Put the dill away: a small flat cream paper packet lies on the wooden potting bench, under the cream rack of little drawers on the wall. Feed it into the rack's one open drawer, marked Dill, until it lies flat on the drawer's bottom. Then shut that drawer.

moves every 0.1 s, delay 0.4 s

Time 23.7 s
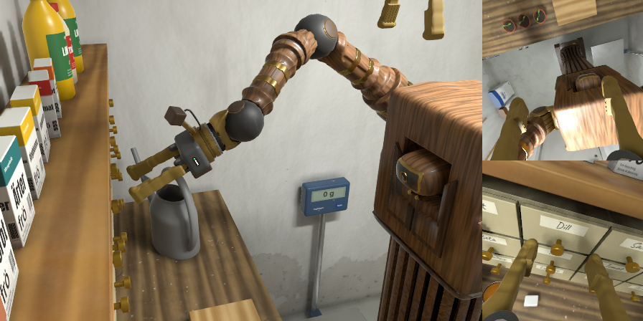C526 R452590409413543475473500596073e543540483 L561528414500600500473500596100e619510377

hold
R503500502
hold
hold
hold
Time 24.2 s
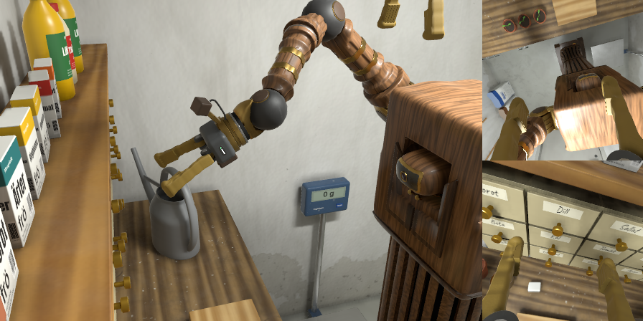C526 R461589413415547476473500596100e548532489 L560528414500600500473500596100e619509377

hold
hold
hold
hold
hold
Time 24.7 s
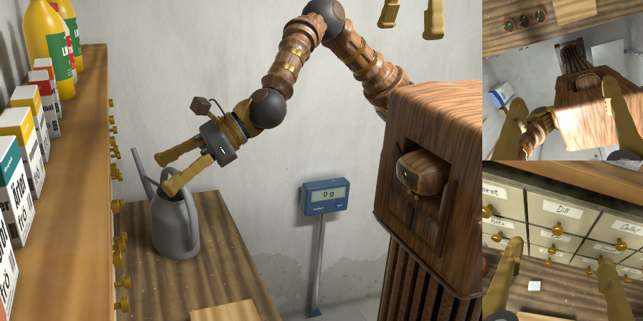C526 R461589413415548476473500596100e548532489 L560528414500600500473500596100e619509377

hold
hold
hold
hold
hold
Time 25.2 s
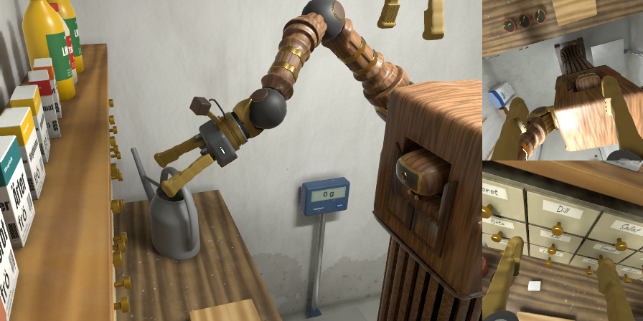C526 R461589413415548476473500596100e548532489 L560528414500600500473500596100e619509377

hold
hold
hold
hold
hold
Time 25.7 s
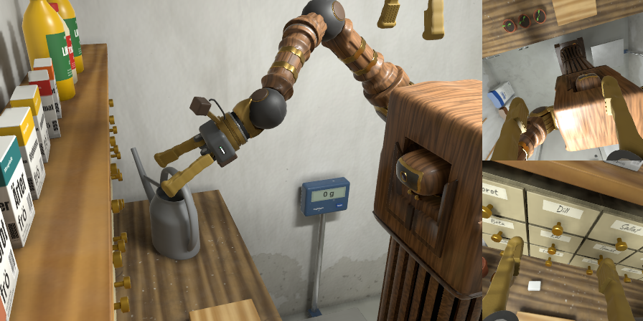C526 R461589413415548476473500596100e548532489 L560528414500600500473500596100e619509377

done
